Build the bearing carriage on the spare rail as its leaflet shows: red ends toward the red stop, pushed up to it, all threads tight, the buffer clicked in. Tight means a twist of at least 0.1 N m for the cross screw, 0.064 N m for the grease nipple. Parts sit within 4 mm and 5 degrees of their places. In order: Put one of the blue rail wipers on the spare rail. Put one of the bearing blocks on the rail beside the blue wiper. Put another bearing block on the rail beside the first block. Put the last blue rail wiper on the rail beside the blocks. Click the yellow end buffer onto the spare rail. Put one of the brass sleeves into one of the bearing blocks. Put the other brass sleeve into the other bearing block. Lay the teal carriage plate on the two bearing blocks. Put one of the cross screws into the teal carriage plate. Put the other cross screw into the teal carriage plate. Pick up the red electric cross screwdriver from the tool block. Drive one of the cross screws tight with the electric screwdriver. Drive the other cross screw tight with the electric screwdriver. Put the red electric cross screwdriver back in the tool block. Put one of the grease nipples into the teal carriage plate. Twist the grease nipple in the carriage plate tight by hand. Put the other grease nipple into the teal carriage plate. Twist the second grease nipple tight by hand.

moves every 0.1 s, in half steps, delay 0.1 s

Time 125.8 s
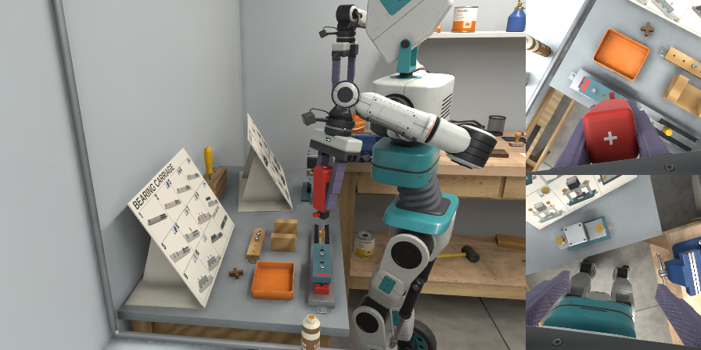C520 R574563640500600500553500585128e626510693 L536607481482598490449500586042e617568474

hold
L501504501
L501510501499500499500
L501510501
L501506501
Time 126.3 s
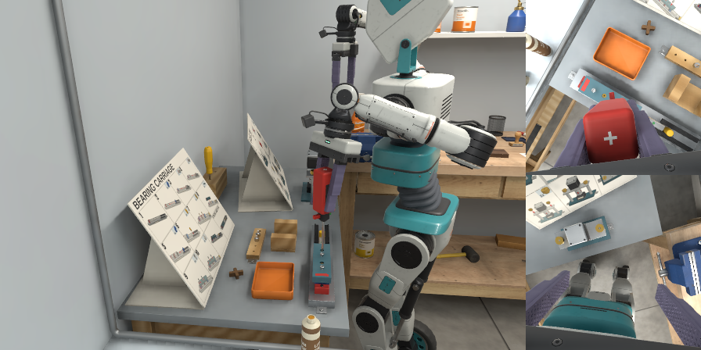C520 R574563640500600500553500585128e626510693 L536608481483598489449501586042e617568474

L501506501
L500506500
L500506500
L500510500
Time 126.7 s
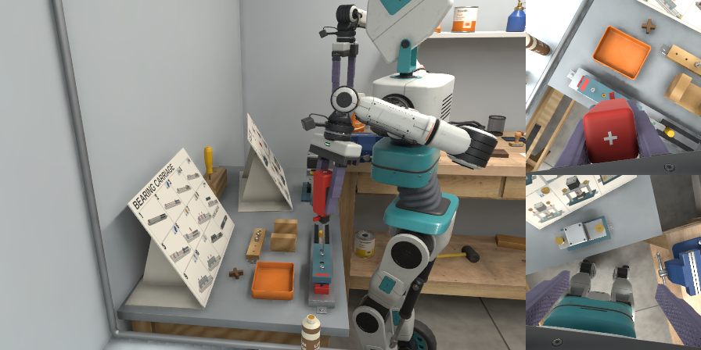C520 R574563640500600500553500585128e626510693 L536609481483598489449501586042e617569474

L500512500
L500516500
L499516501
hold
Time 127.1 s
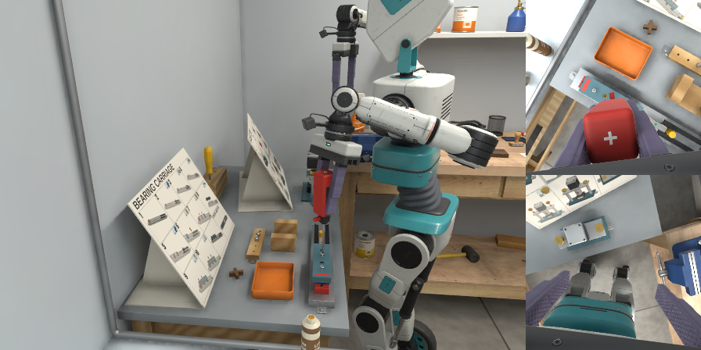C520 R575563640500600500553500585128e626510693 L536610481482597487449502586042e618569474

L500516503
hold
hold
hold
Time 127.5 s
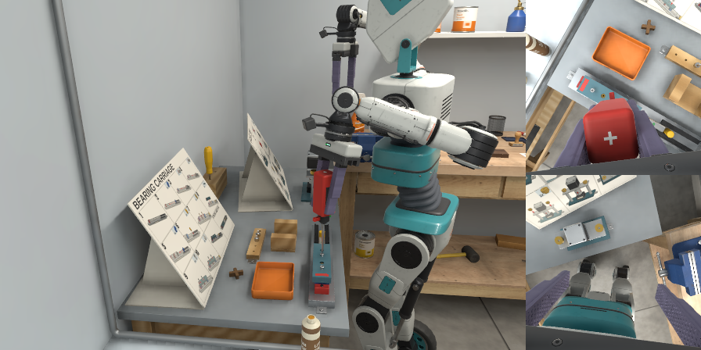C520 R575563640500600500553500585128e626510693 L537610481483598488449501586042e618569474

L499516501
hold
hold
hold
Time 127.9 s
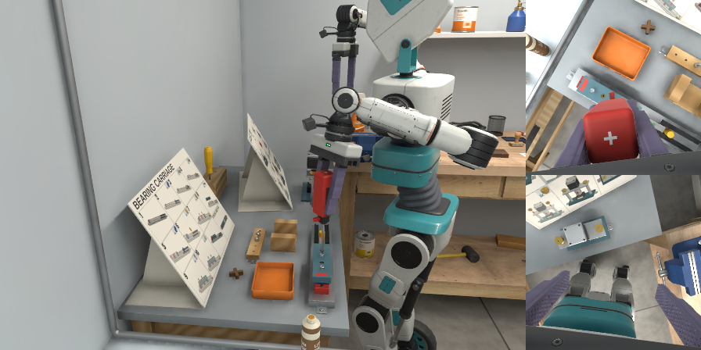C520 R575563640500600500553500585128e626510693 L537610481482598488449501586042e618569474

hold
hold
L503514500
hold
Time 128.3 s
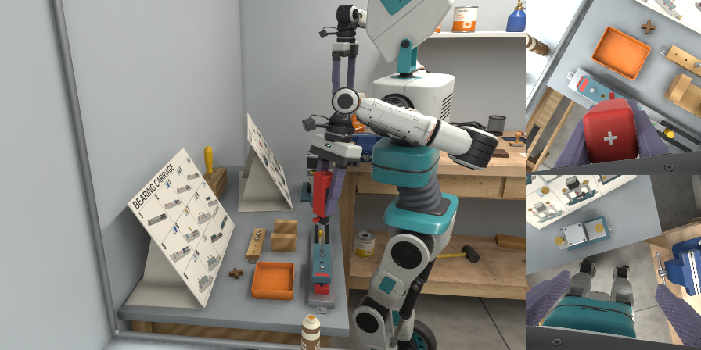C520 R575563640500600500553500585128e626510693 L537610481482598488449501586042e618569474

L499514501
hold
hold
hold
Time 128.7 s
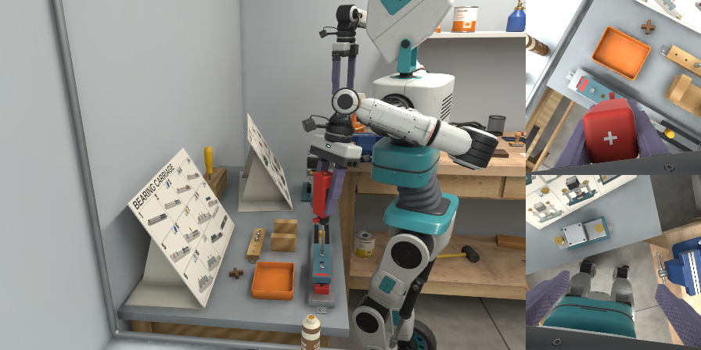C520 R575563640500600500553500585128e626510693 L537610482482598489449500586042e618569475

hold
L501510501
hold
hold
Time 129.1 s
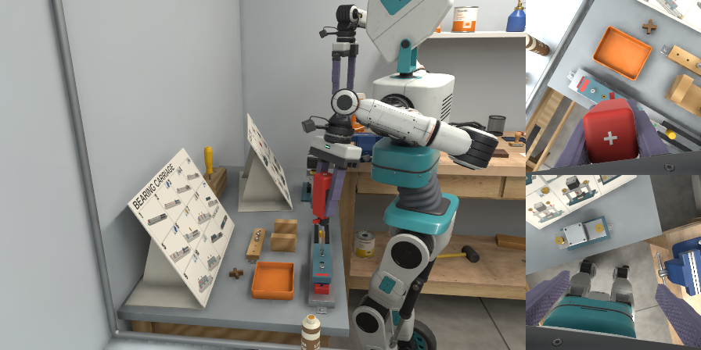C520 R575563640500600500553500585128e626510693 L536611481482598488449501586042e618569475

hold
hold
hold
L501510501
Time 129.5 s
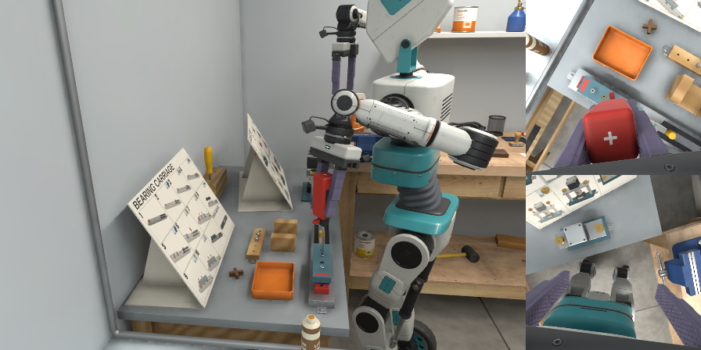C520 R574563640500600500553500585128e626510693 L536611481482598488448501586042e618569475

hold
hold
hold
hold
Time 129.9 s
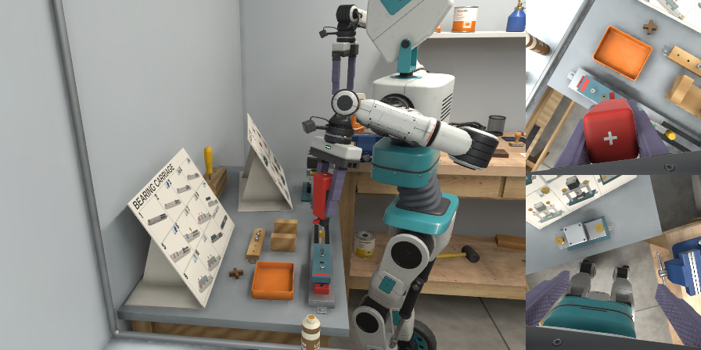C520 R574563640500600500553500585128e626510693 L536611481482598488447500585042e618569475

hold
hold
hold
L501502501501502499500
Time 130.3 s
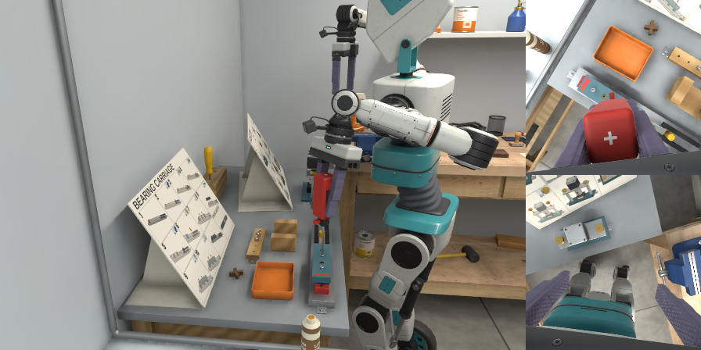C520 R574563640500600500553500585128e626510693 L536611481482598488447500585042e618569475

L501494501501498499500
L501482501501498499500
L501472501501498499500
L500478500
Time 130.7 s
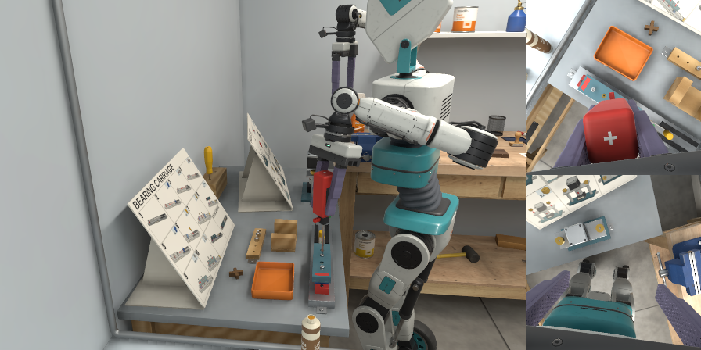C520 R574563640500600500553500585128e626510693 L537608481483598489445500584042e617568474

L500492500
hold
hold
L497492486500502500500e496504499
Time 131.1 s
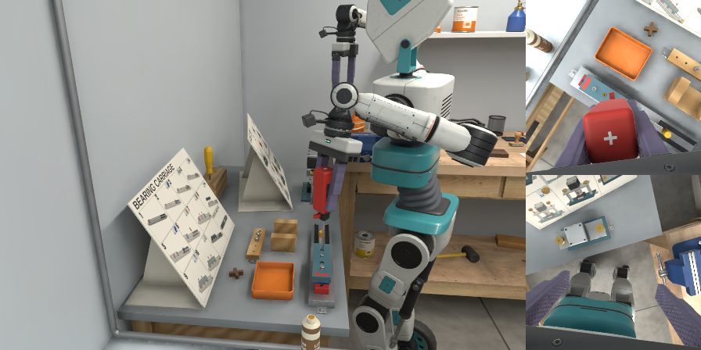C520 R574563640500600500553500585128e626510693 L537607481483598489445500584042e617567474

L496488470e496504499
L495492455500504500500e500500500
L494496448
L494498450497504500500
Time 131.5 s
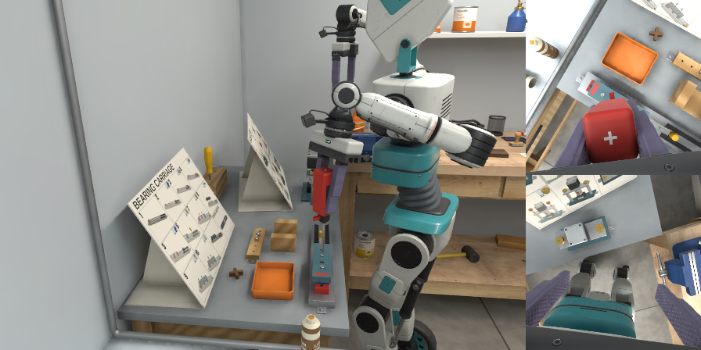C520 R574563640500600500553500585128e626510693 L535606472483598490447499585042e617568474

L496498459
L499498476
hold
hold
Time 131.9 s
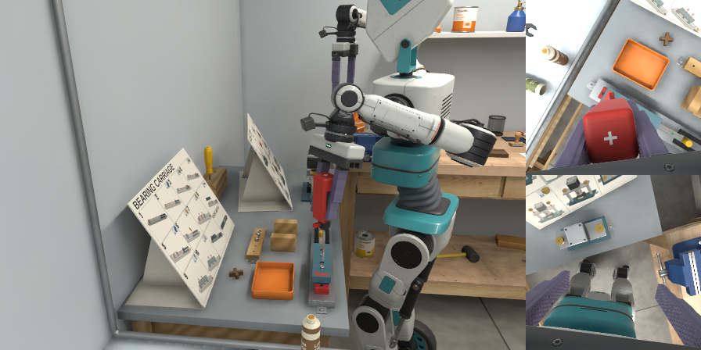C520 R574563640500600500553500585128e626510693 L535606466483598489448500586042e616567474

hold
L499506501
L500512503501502499500
L500512503e503512500
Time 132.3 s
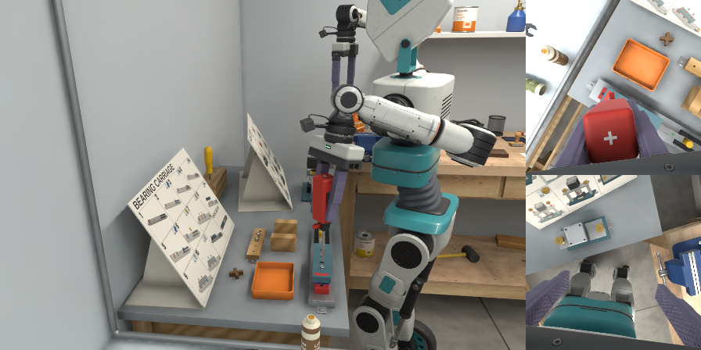C520 R574563640500600500553500585128e626510693 L535608467483598489449501586042e617568474

L499508501
L500508500
L500508500
L501506501
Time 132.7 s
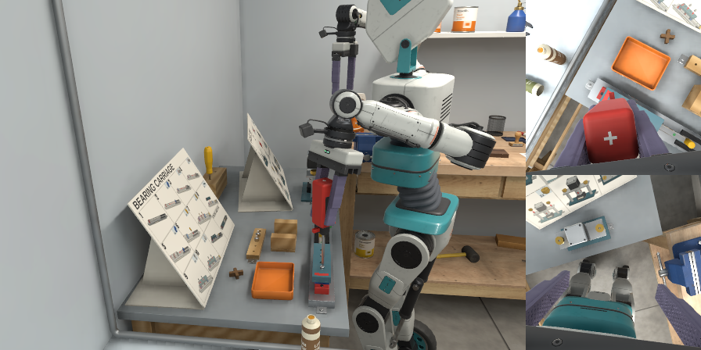C520 R574563640500600500553500585128e626510693 L534609467483598489449500586042e617569474

L500510500
L500512500
L499516501
hold
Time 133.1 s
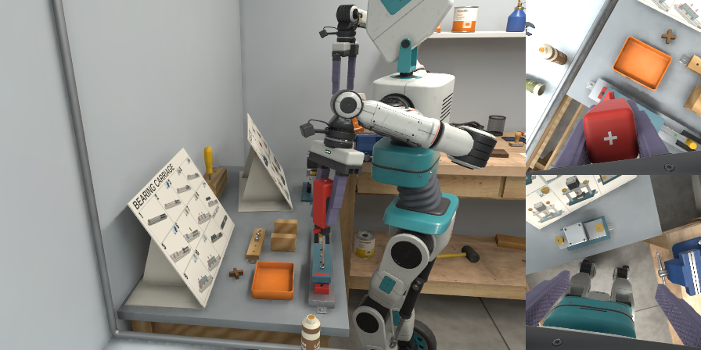C520 R575563640500600500553500585128e626510693 L535610466483598487449502586042e617569474

hold
hold
L503516503
L503516500
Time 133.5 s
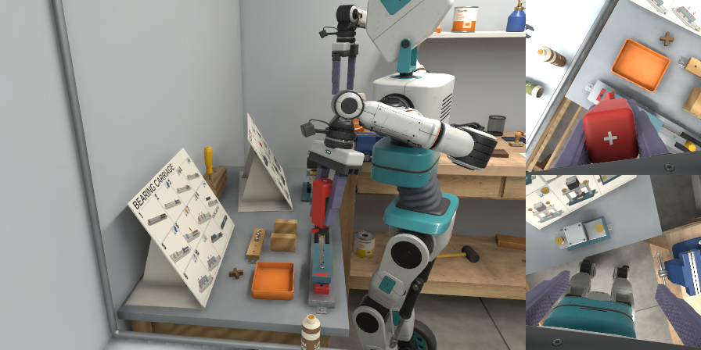C520 R575563640500600500553500585128e626510693 L535610467482598489449500586042e617569474

hold
hold
hold
L504516501
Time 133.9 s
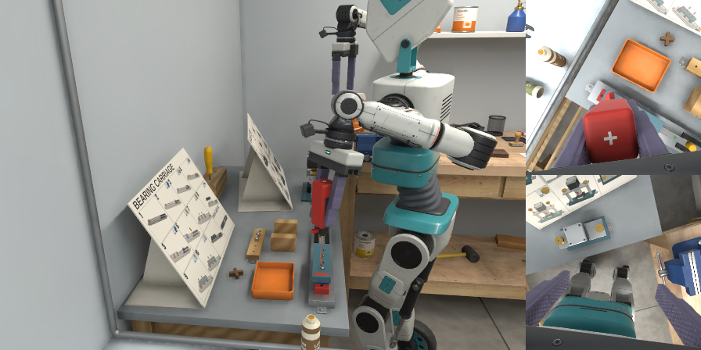C520 R575563640500600500553500585128e626510693 L535610467482598489449500586042e617569474

hold
hold
hold
hold
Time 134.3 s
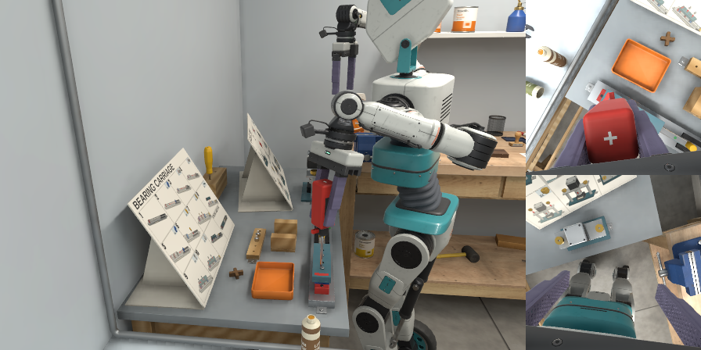C520 R575563640500600500553500585128e626510693 L535610467482598489449500586042e617569474

L499514499501500499500
L497514503
hold
hold
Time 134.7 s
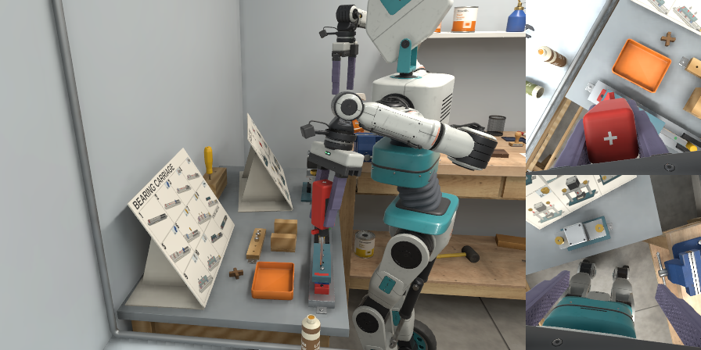C520 R575563640500600500553500585128e626510693 L534610467482598489449500586042e618570474

hold
hold
L499514499
hold
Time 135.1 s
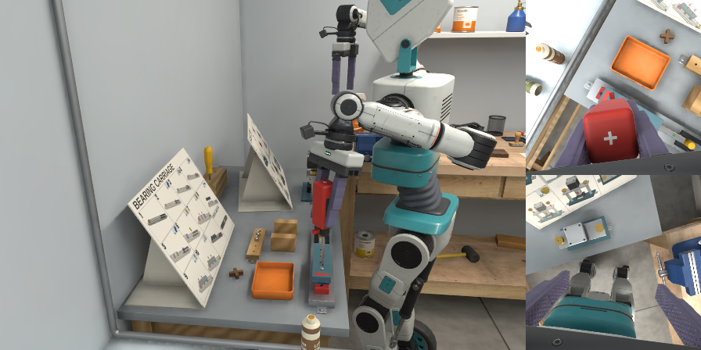C520 R575563640500600500553500585128e626510693 L535610467483598490449500586042e617569474

hold
hold
hold
L499510499
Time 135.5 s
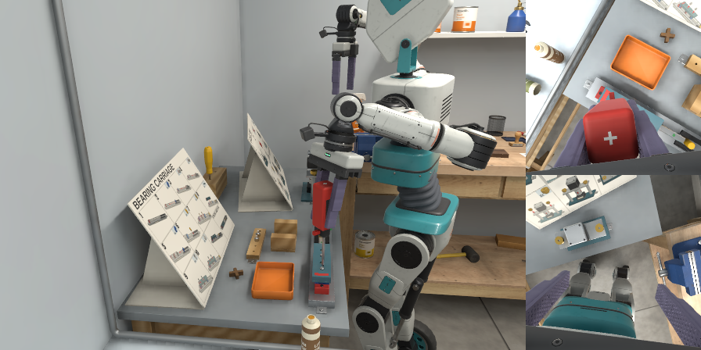C520 R575563640500600500553500585128e626510693 L535611467483598490448500586042e617570474

hold
L497510497
hold
hold
